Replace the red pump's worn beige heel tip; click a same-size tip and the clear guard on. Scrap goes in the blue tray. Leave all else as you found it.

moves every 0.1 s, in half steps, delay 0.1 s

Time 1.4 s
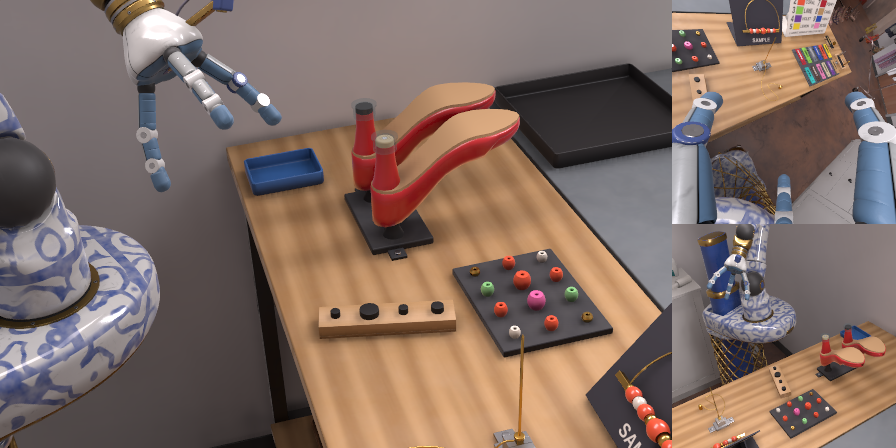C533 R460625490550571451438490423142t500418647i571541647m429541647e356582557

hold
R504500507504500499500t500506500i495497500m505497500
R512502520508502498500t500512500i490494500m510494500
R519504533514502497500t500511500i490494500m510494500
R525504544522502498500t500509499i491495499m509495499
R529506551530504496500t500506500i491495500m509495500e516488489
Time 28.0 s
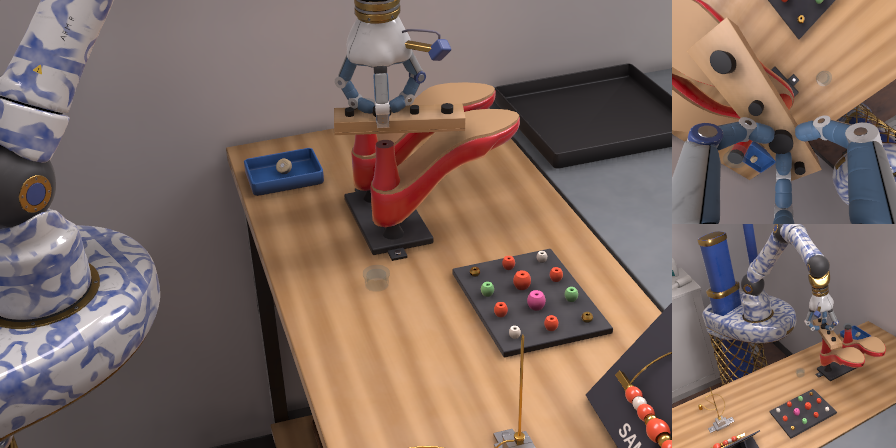C533 R505661566500600500413500450025t500480631i520511633m483509631e425587562

R487522425
R486530423
R486536423
R487538425i468481460
R487544427
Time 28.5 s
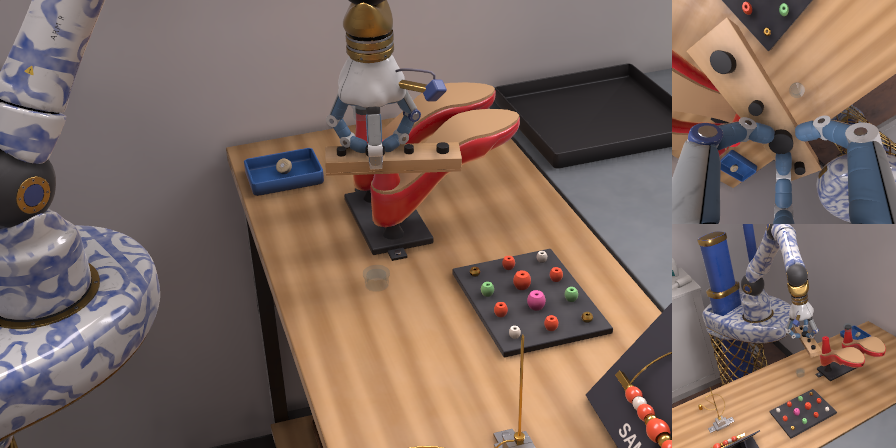C533 R501667546500600501413500450025t500480631i520511633m483509631e424584556

R488548431
R489552435
R489556437500500498500
R490562443
R492566449
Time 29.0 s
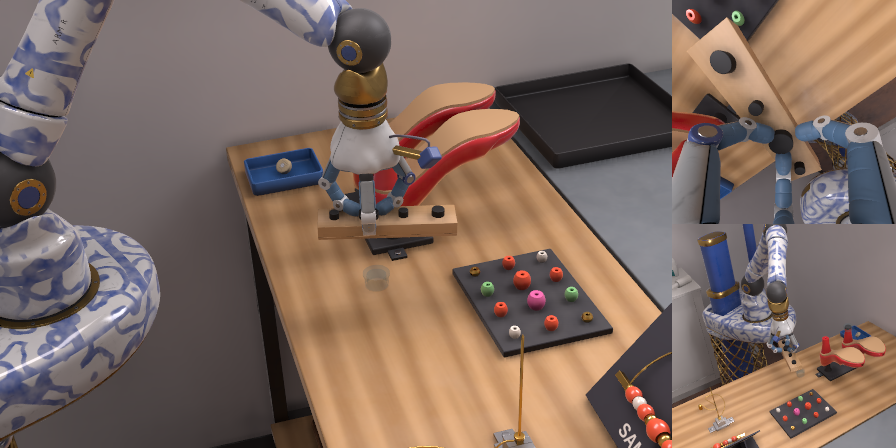C533 R498681528499600501413500450025t500480631i520511633m483509631e428584551

R493572456
R495574466
R496572480i468481459m529485471
R498564490500502498500
R499546496
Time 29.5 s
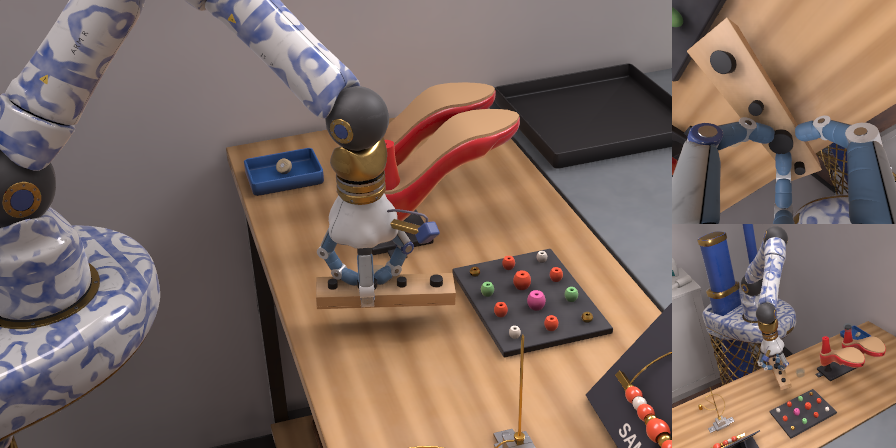C533 R496700518499600500413499450025t500480631i520511633m483509631e438591549

R500528498
R500518502
R500512500
R500506500
hold
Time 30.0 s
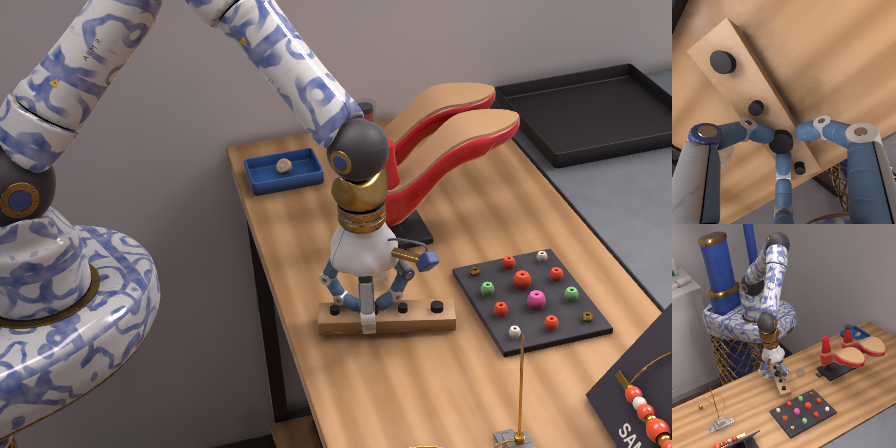C533 R496709517500600500413500451025t500480631i520511633m483509631e442594549

hold
R500500500t500518487i473483471m523488480
Rt500507496i488493492m509495494
Rt500499500i500500501m500500501
Ri501501500m499501500
Rt500498500i502501500m498501500
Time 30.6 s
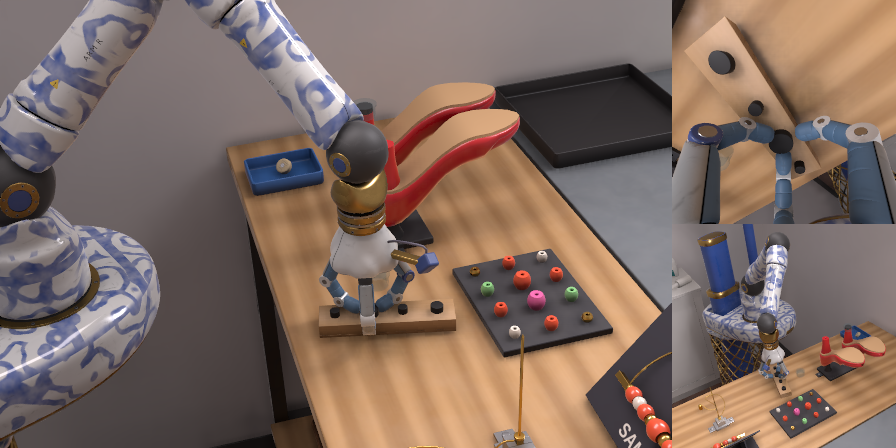C533 R496709517500600500413500451025t500479631i520511633m483509631e442594549

Rt500497500i503502500m498501500
Rt500494500i505503500m495503500
Rt500495501i503502500
Rm496502501
Ri500500499m498501501
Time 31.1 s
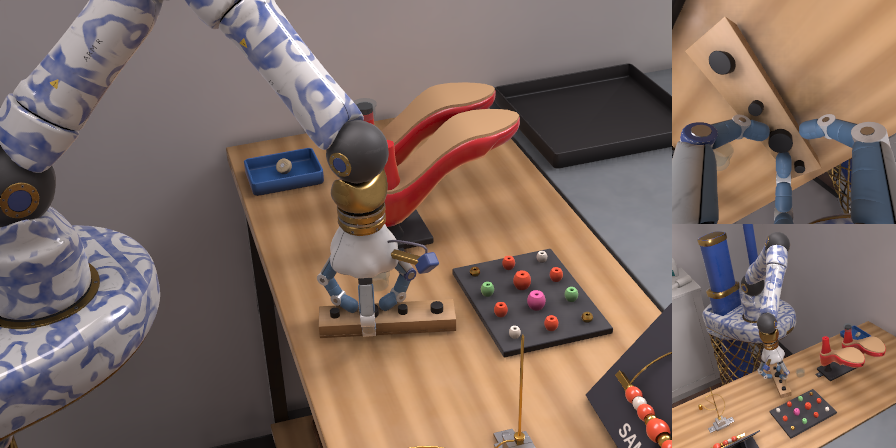C533 R496709517500600500413500451037t500473632i524513633m478512631e442594549

Rm499501501
R500498502
R501496504
hold
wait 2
R498500500t500506500i495498500m505497500
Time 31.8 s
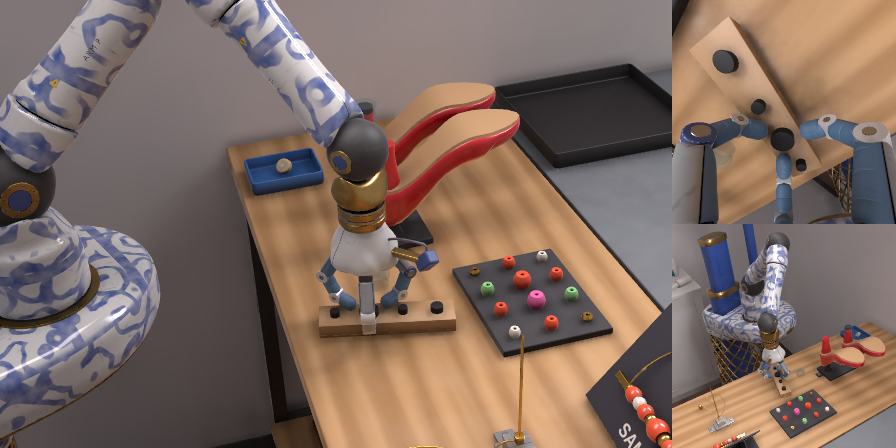C533 R496709518500600500413500451039t500472632i524513632m476513632e442594549

Rt500512500i490495500m510495500
Rt500511500i490494500m510495500
Rt500505496i491495494m509495494
Rt500513489i481489483m519488482
Rt500521482i473485470m527484469
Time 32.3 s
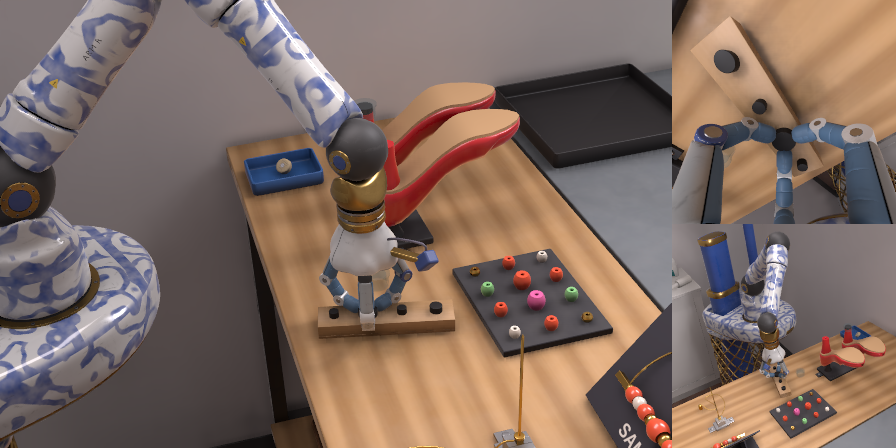C533 R496709518500600500413500451021t500481631i516509631m484509632e442594549

Rt500518487i477487478m523486477
Rt500516488i478488480m522487479
hold
hold
R500498500
R500494500
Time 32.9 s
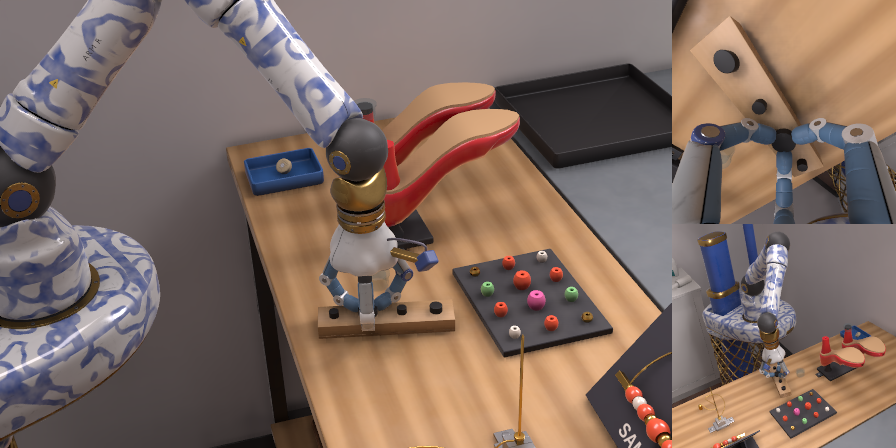C533 R496709518500600500413500451020t500482631i516509631m484509631e442594549

R500488500
R500484500
R498478500
R498476500
R500484500
